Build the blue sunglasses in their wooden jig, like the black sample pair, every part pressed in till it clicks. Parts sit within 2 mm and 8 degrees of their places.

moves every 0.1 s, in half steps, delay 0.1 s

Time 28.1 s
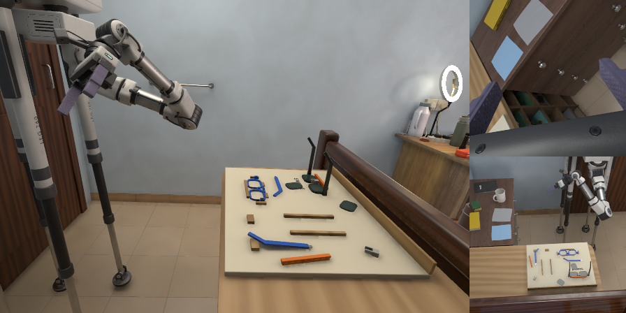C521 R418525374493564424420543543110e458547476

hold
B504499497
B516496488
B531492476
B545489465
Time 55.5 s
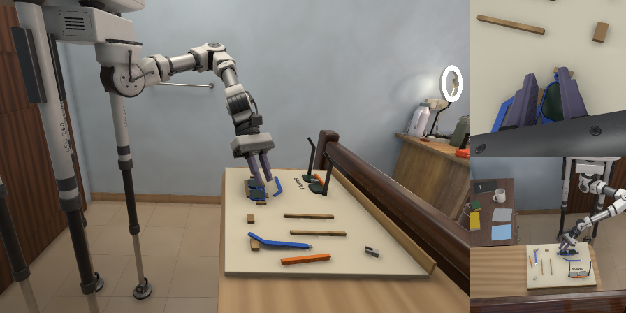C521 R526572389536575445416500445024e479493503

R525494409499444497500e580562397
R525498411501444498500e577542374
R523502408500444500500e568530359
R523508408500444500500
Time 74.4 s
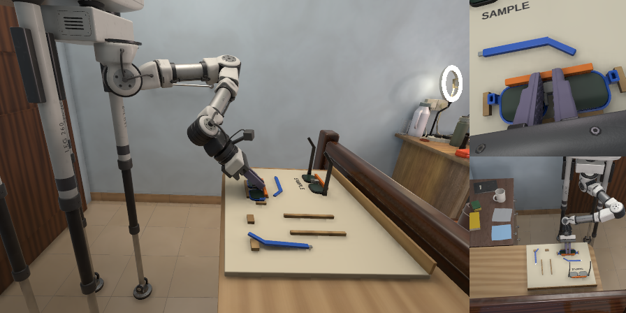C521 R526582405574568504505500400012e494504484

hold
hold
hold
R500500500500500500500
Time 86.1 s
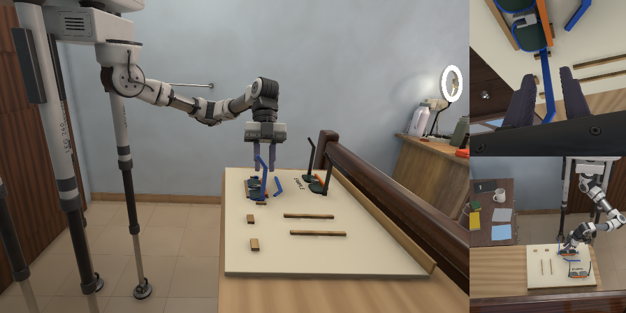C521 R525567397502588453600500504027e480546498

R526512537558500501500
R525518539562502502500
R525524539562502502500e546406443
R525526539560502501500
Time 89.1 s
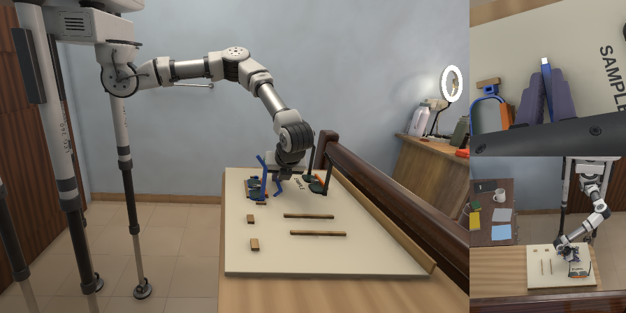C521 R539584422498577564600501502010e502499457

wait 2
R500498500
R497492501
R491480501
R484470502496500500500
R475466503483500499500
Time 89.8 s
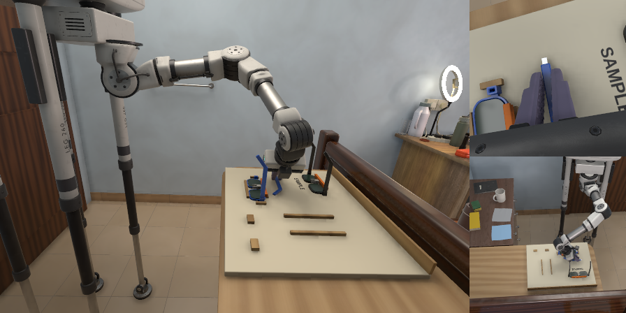C521 R538582422499577564600501501009e501498458

R468468504470500498500
R468474504455500499500
R471484503444500500500
R477490503439498500500
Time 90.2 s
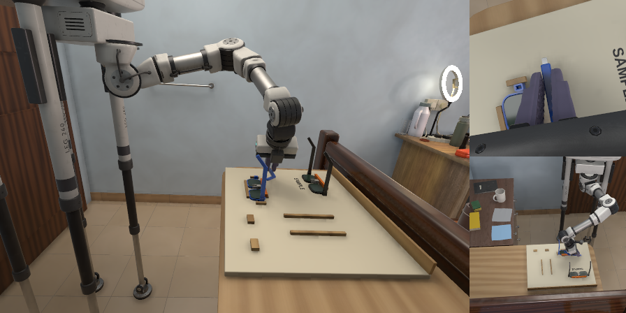C521 R532575423500588547600500501009e496491472

R481494503437498500500
R484496502435500499500
R485496500435500499500
R485496500437500500500
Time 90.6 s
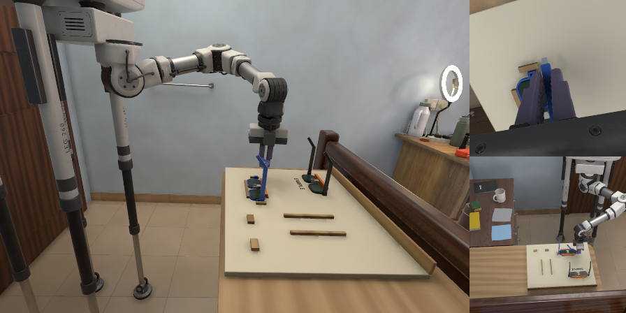C521 R528574423500600503600500502009e483495499

R486498503435498499500e416602593
R486500503432498497500
R486500503432500497500
R488500502440500499500
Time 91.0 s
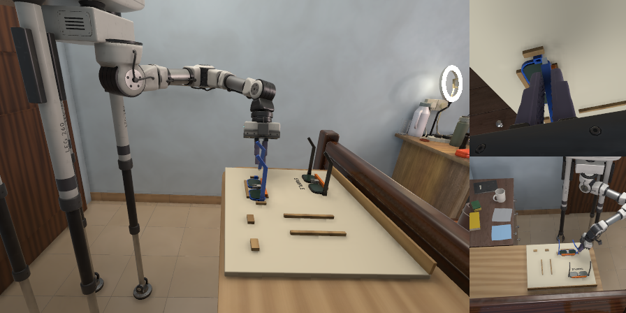C521 R524573424502590455600500503009e465516519

R493502501451498499500
R496502500466500499500
R497502501478500500500
hold
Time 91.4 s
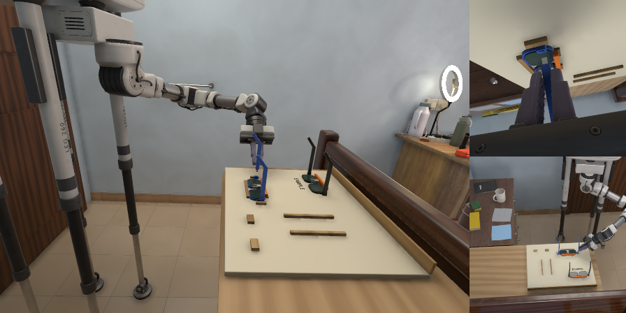C521 R523573424503567426600499504009e450537524

hold
R498500499
hold
hold
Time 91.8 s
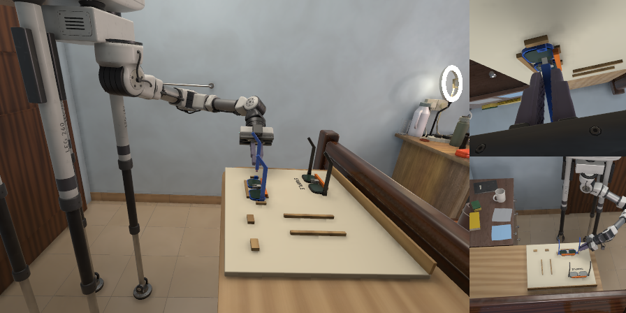C521 R522573424503564423600500504009e449540524

R500502496
R498504490
R498506490
R500510496
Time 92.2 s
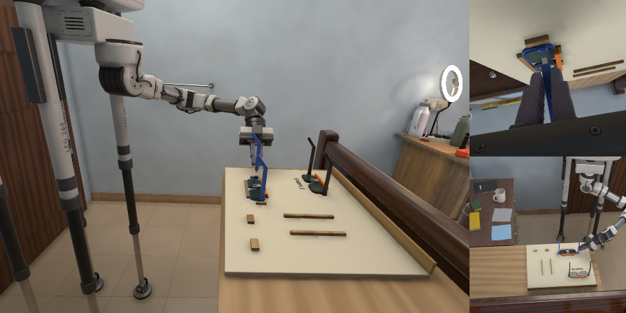C521 R522573423503564423600500504009e449540524

R500512500
R500510500
R500508500
R500508500
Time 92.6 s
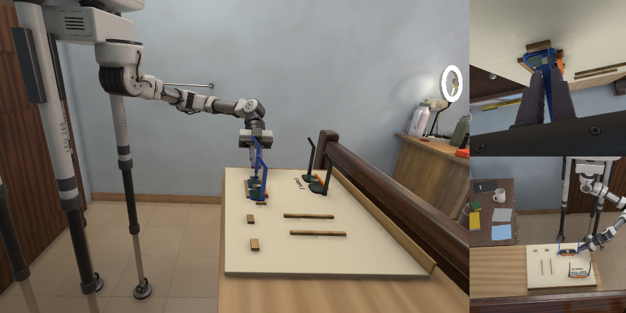C521 R522575422503564423600500504009e449541523

R500508500
R500510500
R500512500
R500512500
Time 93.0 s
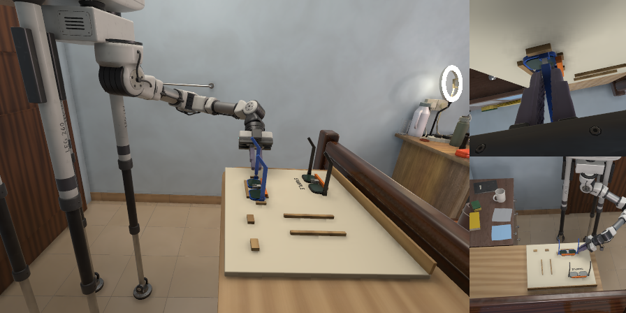C521 R522577422503564423600500504009e449542523

R500508500
R500512500
R500514500
R500516500
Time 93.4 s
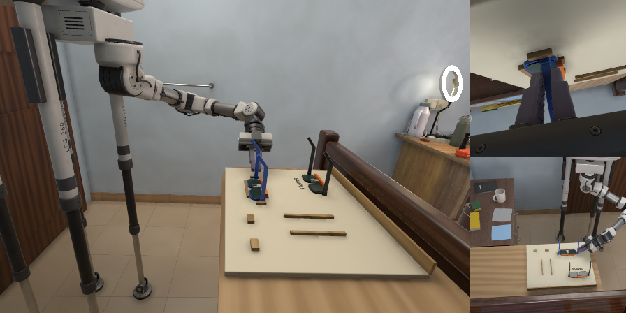C521 R522578422503563423600499504009e448542523

R500520500
R500524500e502510496
R500502500502500501500e502494501
Re506486502
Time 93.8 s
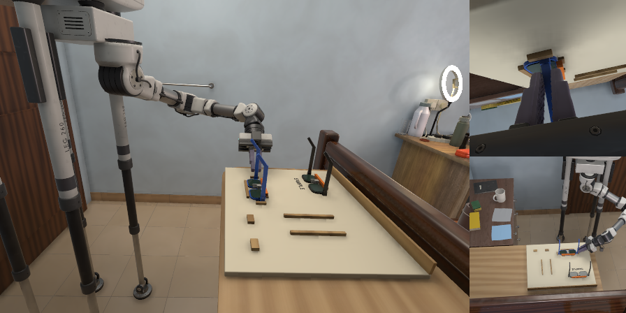C521 R522578422504562421600499504009e448544523

hold
hold
R500502500502500501500
hold
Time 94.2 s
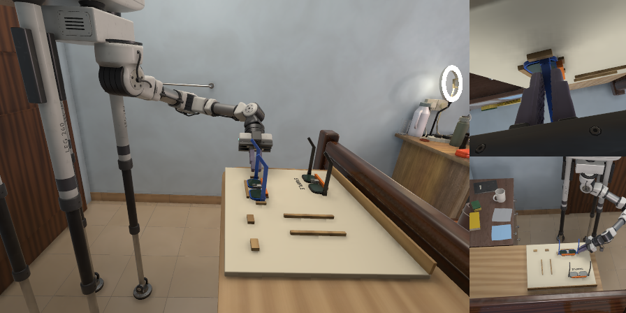C521 R522578422503563422600500504009e448543523

R500500500500500500500
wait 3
R500500500500500500518
hold
hold
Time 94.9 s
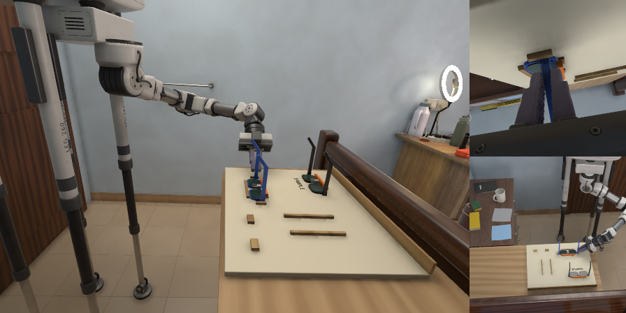C521 R522578422503563422600500504009e448542523

hold
hold
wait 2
R500496506502500501500
R498490514
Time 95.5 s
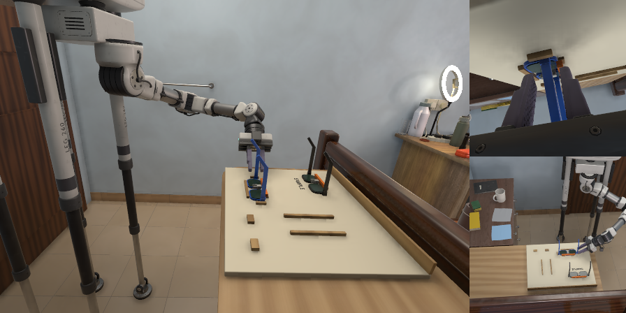C521 R522578422503563422600500504027e448542523

R497478527
R496464540502502501532
R498452547
R498442547500500500500
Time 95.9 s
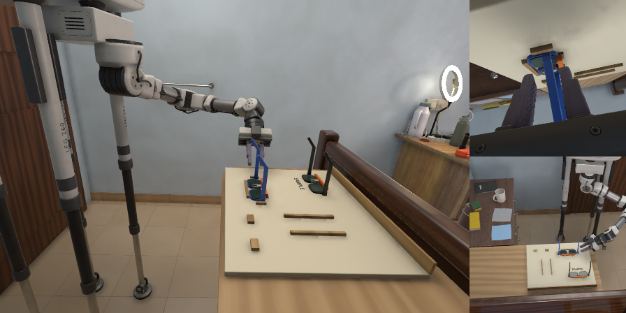C521 R522573428503564423600500504027e446539525

R499432545
R499428543
R497428542e487472510
R497432538
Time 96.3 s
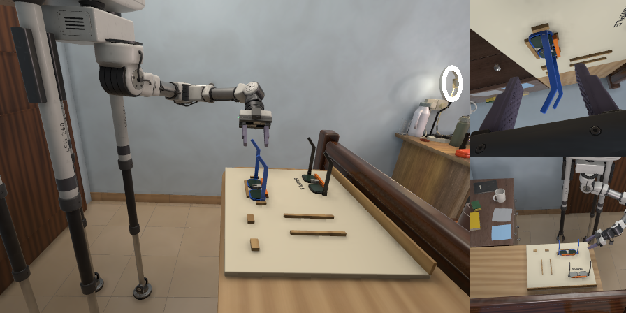C521 R521559438503564423600500504059e442532528

R499450528
R499472517
R500488506
hold
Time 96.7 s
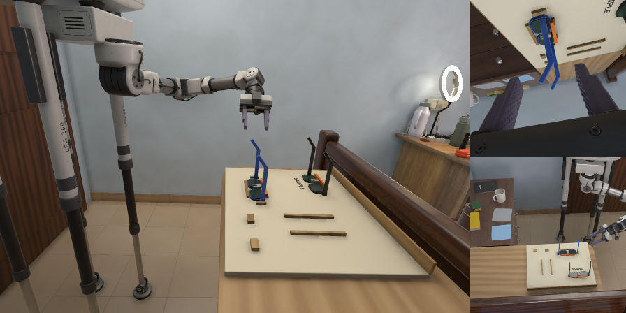C521 R521548444503564423600500504059e440527530

hold
hold
hold
hold
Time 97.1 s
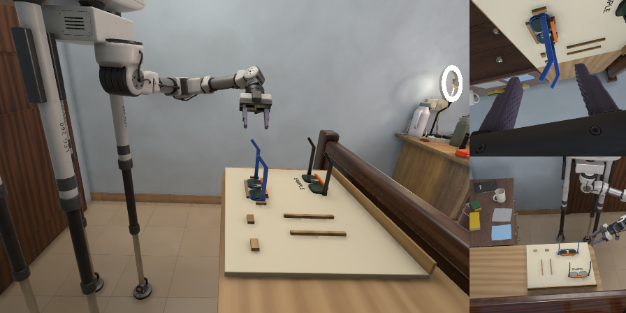C521 R521548444503564423600500504059e440527530

hold
hold
hold
hold
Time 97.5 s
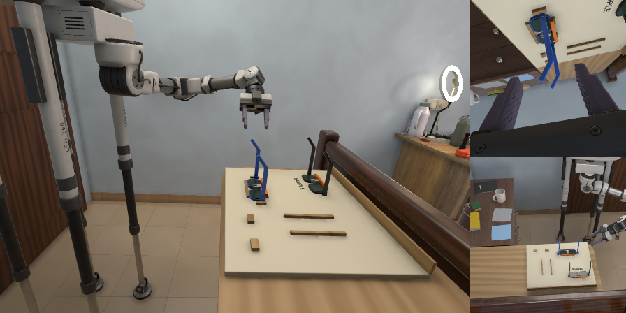C521 R521548444503564423600500504059e440527530

done
